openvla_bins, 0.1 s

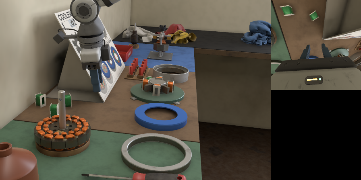R -108 -19 903, 7 86 51, 2 -51 86, 40. Camera 382, 5 -94 -34

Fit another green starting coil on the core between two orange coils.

109 128 127 133 113 121 93
